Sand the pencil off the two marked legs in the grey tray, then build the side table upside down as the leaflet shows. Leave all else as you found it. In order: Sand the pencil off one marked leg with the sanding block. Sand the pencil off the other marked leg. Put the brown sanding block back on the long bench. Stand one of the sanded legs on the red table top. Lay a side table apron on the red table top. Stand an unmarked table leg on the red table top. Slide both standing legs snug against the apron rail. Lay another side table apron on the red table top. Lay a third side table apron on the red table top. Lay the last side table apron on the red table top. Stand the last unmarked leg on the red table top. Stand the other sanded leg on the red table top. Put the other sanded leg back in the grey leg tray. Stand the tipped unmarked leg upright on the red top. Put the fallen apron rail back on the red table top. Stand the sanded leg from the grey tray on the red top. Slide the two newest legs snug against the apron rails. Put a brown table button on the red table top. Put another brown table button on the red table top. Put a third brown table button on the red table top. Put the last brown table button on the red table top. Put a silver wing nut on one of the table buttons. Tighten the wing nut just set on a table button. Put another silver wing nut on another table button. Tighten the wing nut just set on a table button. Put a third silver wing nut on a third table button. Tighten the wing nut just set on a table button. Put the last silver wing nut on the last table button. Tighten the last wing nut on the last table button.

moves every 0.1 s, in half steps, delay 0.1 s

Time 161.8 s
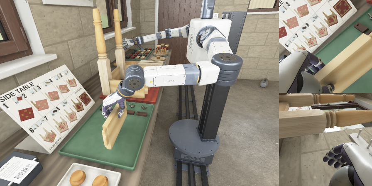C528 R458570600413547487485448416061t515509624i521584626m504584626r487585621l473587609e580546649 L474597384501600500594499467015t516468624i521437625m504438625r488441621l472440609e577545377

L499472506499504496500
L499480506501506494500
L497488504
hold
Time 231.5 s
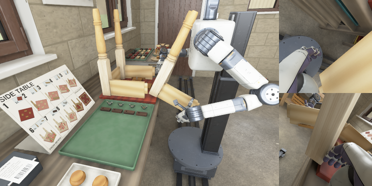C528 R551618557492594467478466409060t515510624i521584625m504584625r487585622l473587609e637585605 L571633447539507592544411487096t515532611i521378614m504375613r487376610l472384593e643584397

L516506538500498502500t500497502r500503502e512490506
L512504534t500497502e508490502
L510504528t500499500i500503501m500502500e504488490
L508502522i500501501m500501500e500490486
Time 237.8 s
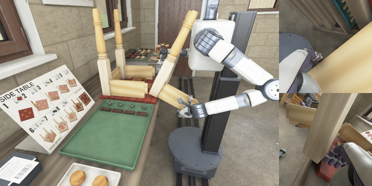C528 R551618557492594467478466409060t515510624i521584625m504584625r487585622l473587609e637585605 L574633458528503596546412489096t515524617i521384620m504383619r487382615l472385594e648578398

R498488524 L502502504
R496474548500500496500t500494500i500506500m500506500r500506500l500502500 L502502508502498500500
R494466558498502486500t500493500i500507500m500507500r500507500l500503499 L502502512504496500500e504496500
R496466548496504474500 L502502512504494498500e502492494
R500468530494504464500m500503500l500503499 Le502494492
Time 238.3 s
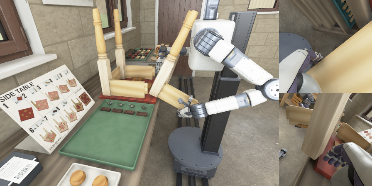C528 R550614564495594466476466409069t515505624i521589625m504588625r487590622l473589609e635582608 L574634459527501596546412488096t515524617i521384620m504383619r487382615l472385594e648578399

R504470512494504460500l500502500 Lt500498501i500502500m500502502r500502502l500503502
R506472496492504460500 Lt500497501i500502500
R508470486490504460500l500501500 Lt500495502i500503501m500504503r500504503l500504503
R510468480490504460500 Lt500496501i500509504m500500499r500510505l500508507
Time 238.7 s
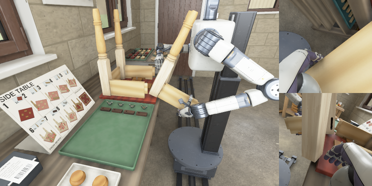C528 R552608567517591462466470411074t515503624i521591625m504591625r487592622l473592608e629577613 L575634460525500597546412488096t515523618i521387621m504384620r487384616l472388596e649577398

R512464476490504460500 Lt500497502i501501500m500504503r500504502l500503503
R512462470488502460500 Lt500498501m500503502
R510462466488502460500 Lt500498501m500505503r500499500l499500500
R506462464486502460500 Lt500498500i500505502m500500499r500506502l500505503
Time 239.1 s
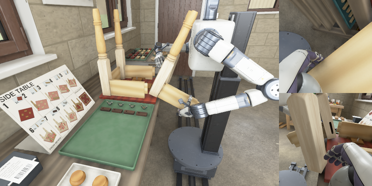C528 R555601562539581456456474414074t515503624i521591625m504591625r487592622l473593608e624576615 L574634460525500597546412488096t515518620i521390622m504387622r487389620l472392600e649577398

R504464464486502462500 Lt500492502i500508503m500501499
R502464462486500462500 Lt500483504i500513505m500503500
R498464462486500462500 Lt500473505i499518505m500507501r500502501
R494466464484500462500 Li499516504r500504501
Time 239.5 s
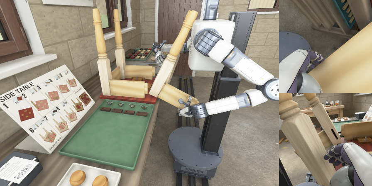C528 R557593555557564449449479416074t515503624i521591625m504591625r487592622l473593608e619578615 L574634460525500597546412488096t515511622i521392623m504389622r487395621l472396602e648578398

R490468466484500462500 Li500511503m500505502
R486472468484498462500 Lt500515499i501492498m500501502r500500499l500501501
R486478476486498468500 Li501490497r500498499
R490488488 Li501489497l500500501
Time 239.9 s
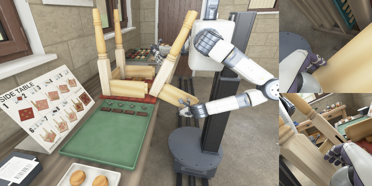C528 R556586548572542444445484418074t515503624i521591625m504591625r487592622l473593608e612582612 L574634460525500597546412489078t515493625i521403627m504396624r487398622l472397603e649577398

R496496496496500494500 Lt500507498i500495498r500499500
Lt500503499i499500500
Li500502501
Li500502501
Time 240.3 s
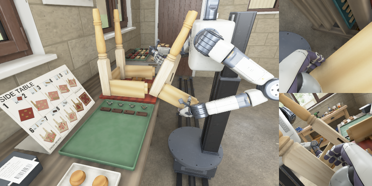C528 R555584546575534443444485418074t515503624i521591625m504591625r487592622l473593608e610583611 L575634460525500597546412488096t515509623i521394624m504395625r487395621l472398604e649577398

R498498500500500498500
R494496496496500492500
R490492490492498484500
R486488486488496476500
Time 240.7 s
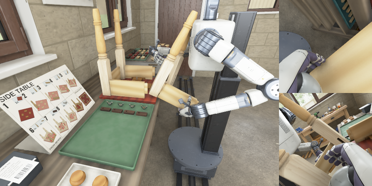C528 R555583546575532443444486418074t515503624i521591625m504591625r487592622l473593608e609584611 L575634460525500597546412488096t515510623i521395625m504395625r487395621l472398604e649577398

R482486484486496472500
R482488484486496470500
R484492484486496470500
R488494488488494476500
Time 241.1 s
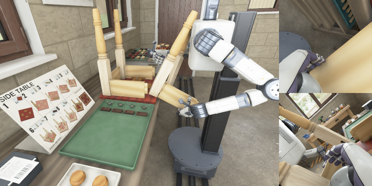C528 R552580543581513443444489418074t515503624i521591625m504591625r487592622l473593608e605587608 L574634460525500597546412488096t515510623i521395625m504395625r487395621l472398604e649577398

R492496492492496484500
R496498496496498492500
hold
hold
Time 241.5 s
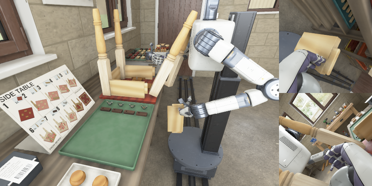C528 R551579541583500445445491417074t515503624i521591625m504591625r487592622l473593608e603590606 L574634460525500597546412488096t515510623i521396625m504395625r487395621l472398604e649577398

hold
hold
hold
hold
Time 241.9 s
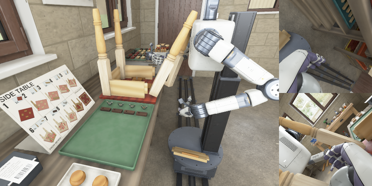C528 R551579541583500445445491417074t515503624i521591625m504591625r487592622l473593608e603590606 L574634460525500597546412488096t515510623i521396625m504395625r487395621l472398604e649577398

hold
R522510502492508502500t500494500i500506500m500506500r500505500l499505498
R546522504484516504500
R566532504478524504500
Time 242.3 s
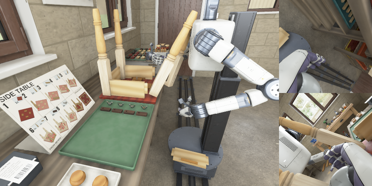C528 R551579541582500443444489418076t515501624i521592625m504592625r487593622l473594608e604590606 L574634460525500597546412488096t515510623i521396625m504395625r487395621l472398604e649577398

R570530502476524506500t500499500i500500499m500501500r500501500l500501500
R570520480484518504500t500501500i500499500m500499500
R564506460492508502500t500505500i500495500m500495500r500495500l501496502
R554496452t500505500i500495500m500495500l500498501e544486502
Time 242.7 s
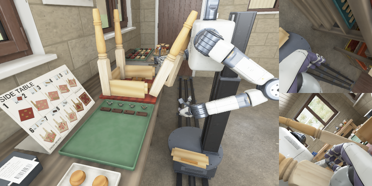C528 R564584540573493432433477430085t515497624i521596625m504597625r487597622l472597606e624589605 L575634460525500597546412488096t515510623i521396625m504395625r487395621l472398604e649577398

R542496458t500505500i500495500m500495500r500495500l500498501
R526498474t500508500i500496500m500498500r500494500l500494502
R510498488t501518501i500493501m500497500
Rt500501500i500500501m500499500r500501500l500499500
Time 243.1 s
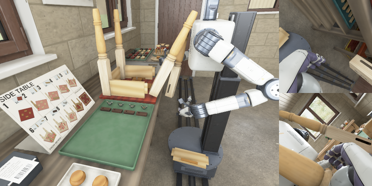C528 R573584533573493432433476430074t515502624i521590625m504591625r487591622l472594608e631587605 L574634460525500597546412488096t515510623i521396625m504395625r487395621l472398604e649578398

Rt500503500i500494500m500494500r500495500l500495501
Rt499508499i500490499m500488500r500488500l500487500
Rt500510499i500491499m500488500r500488500
Rt500499500i500499500m500496500r500495500l500496500
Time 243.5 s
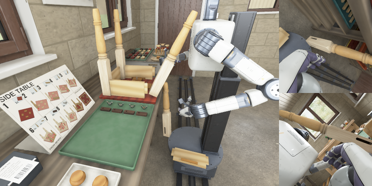C528 R573584532573493432433476430059t515511625i521583626m504585625r487584622l473585609e631587605 L574634460525500597546412488096t515510623i521396625m504395625r487395621l472398604e649578398

Rt501509499i500495500m500498500r500496500l500498500
Rt500502500m500496500l500499500
Ri500495500
Rt500508499i500495499
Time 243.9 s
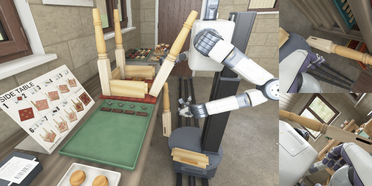C528 R573584532573493432433476430043t515520624i521576625m504578625r487576622l473578609e631587605 L574634460525500597546412488096t515510623i521396625m504395625r487395621l472398604e649578398

Rt501521495i500489498m500495498
Rt500504500i500497500m500498500
Rt500492501i500504501m500500501
Rt499486503m500502501
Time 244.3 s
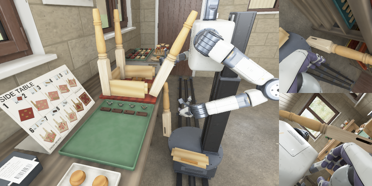C528 R573584532573493432433476430022t516533622i521567624m504572624r487575622l473577609e631587605 L574634460525500597546412488096t515510623i521396625m504395625r487395621l472398604e649578398

hold
hold
R500518500508494496500t500489500i500511500m500511500r500511500l500511500
R500536498514488492500t500480500i500520500m500520500r500517501l500519498
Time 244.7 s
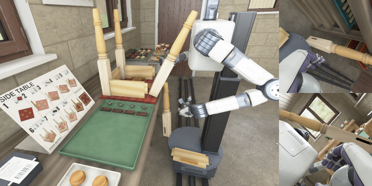C528 R573584532573493432433476430040t515519625i521574625m504574625r487575622l473577609e631587605 L574634460525500597546412488096t515510623i521396625m504395625r487395621l472398604e649578398

R502550498524482490500r500517500
R510552498528480488500r500511499
R524550502534482488500
R540546506538488488500
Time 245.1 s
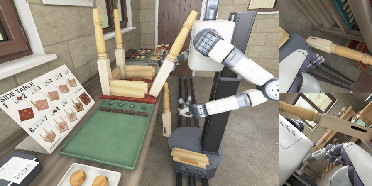C528 R574592532579497439439490421078t515501625i521593625m504593625r487593622l473595607e627587606 L574634460525500597546412488096t515510623i521396625m504395625r487395621l472398604e649578398

R562546518540498492500
R576552530538508496500
R580564542532520502500
R576574548526528506500
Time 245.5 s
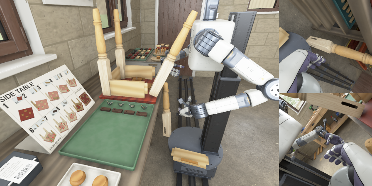C528 R585602535581507442441514420080t515499624i521594625m504594625r487595621l473595607e632576613 L574634460525500597546412488096t515510623i521396625m504395625r487395621l472398604e649578398

R564584550520534510500
R550592546516536510500e532426512
R536598540512538510500e536474492
R528602534510538510500 L500500502
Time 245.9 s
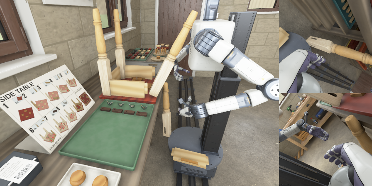C528 R597618544566520428425521437080t515499624i521594625m504594625r487595621l473596607e642555619 L574634460525500597546412488096t515510623i521396625m504395625r487395621l472398604e649578398

R516602528506540510500
R508604522504540510500
R496604514504540510500
R488604508504540508500e540580430
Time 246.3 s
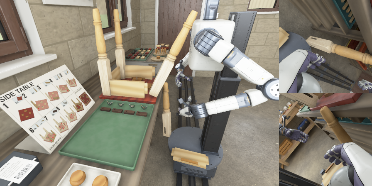C528 R599638549543527414410518460080t515499624i521594625m504594625r487595621l473596607e653562611 L574634460525500597546412488096t515510623i521396625m504395625r487395621l472398604e649577398

R480606502502540508500e528586426
R472604496502542508500
R466602490500540506500
R460600484500542506500
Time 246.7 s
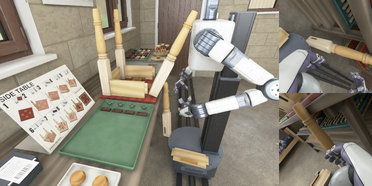C528 R595658550517530406402513486080t515499624i521594625m504594625r487595621l473596607e659579596 L574634460525500597546412488096t515510623i521396625m504395625r487395621l472398604e649578398

R452600478500540506500
R446600472500542504500e473590392
R438596466498542504500e457586390
R436592462498540502500e445578394
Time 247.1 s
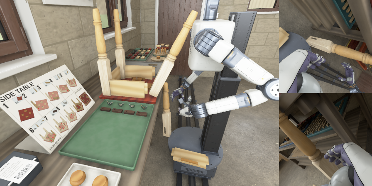C528 R585678546490529405401509514080t515499624i521594625m504594625r487595621l473596607e656597577 L575634460525500597546412488096t515510623i521396625m504395625r487395621l472398604e649577398

R432586458498538502500e431572394
R434580458498536502500
R446564462498528502500
R462544474498520500500
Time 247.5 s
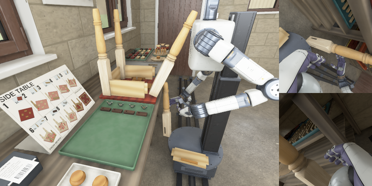C528 R571695539465526410408508539080t515499624i521594625m504594625r487595621l473596607e643611557 L574634460525500597546412488096t515510623i521396625m504395625r487395621l472398604e649577398

R480524488
hold
hold
hold
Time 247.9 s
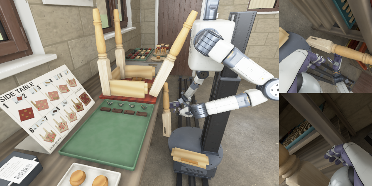C528 R566700535457524413412509547080t515499624i521594625m504594625r487595621l473596607e635615551 L574634460525500597546412488096t515510623i521396625m504395625r487395621l472398604e649577398

hold
hold
R494500484
R484500466
R478498452500502500500
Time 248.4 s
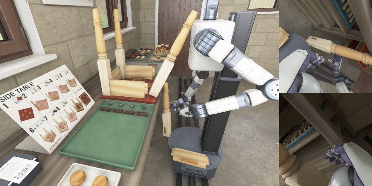C528 R566700535457525413412509546080t515499624i521594625m504594625r487595621l473596607e635615551 L574634460525500597546412488096t515510623i521396625m504395625r487395621l472398604e649577398

R476498452
R478498452
R476498452
R480498456
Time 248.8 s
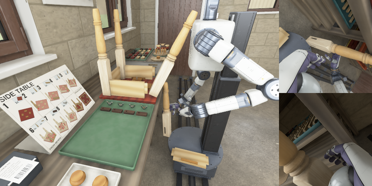C528 R561700525456525414412509547080t515499624i521594625m504594625r487595621l473596607e635615545 L574634460525500597546412488096t515510623i521396625m504395625r487395621l472398604e649577398

R482498462
R488500478
hold
hold
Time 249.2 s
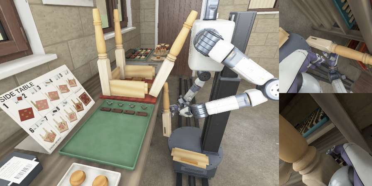C528 R558700518456525414412509547080t515499624i521594625m504594625r487595621l473596607e634616541 L574634460525500597546412488096t515510623i521396625m504395625r487395621l472398604e649577398

Rt500505500i500494500m500494500r500493500l500497501
Rt500511500i500488500m500488500r500487500l500492502
Rt500511500i500488500m500488500r500487500l500490502
Rt500511500i500488500m500488500r500488500l500485501
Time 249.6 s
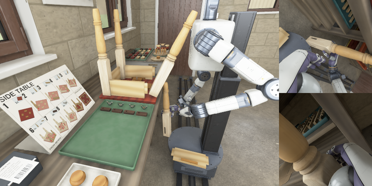C528 R558700518456525414412509547070t515504625i521588625m504589625r487589621l473592608e634616541 L574634460525500597546412488096t515510623i521396625m504395625r487395621l472398604e649577398

Rt500510500i500501500m499500500r501500500l500493501
R502500500t500505500i500498500m500499500r500499500l499496500
Rt502522497i500490499m500496499r500498500
Rt503535492i500479497m501488498r500494500l500498500
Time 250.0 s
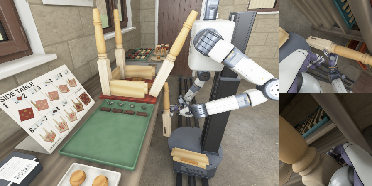C528 R558700518456525414412508547058t515511625i521584626m504584626r488583621l473582609e634616541 L574634460525500597546412488096t515510623i521396625m504395625r487395621l472398604e649577398

Rt503539489i499477496m500487497r500494499l501496500
Rt503540488i499475495m500485497r501493499
Rt503540488i499475495m500485497
Rl500496501
Rt503541488l500496501
hold
Rt503540489i500476496r500494500l501497500
Lt500501500
Lt500502500i500499500m500499500r500499500
Ll500498499
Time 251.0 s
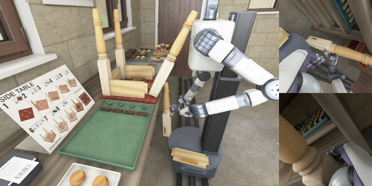C528 R558700518456525414412508547054t515512625i521581625m504581625r487582622l473581609e634616541 L574634460525500597546412488096t515511623i521396625m504395625r487395621l472398604e649577398

Lr500498500
Lm500499500l500497499
Li500498499
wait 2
Rt502538490i499478496m501487497 L480484490500504508500t500489501i500509500m500513500r500513500l500508504
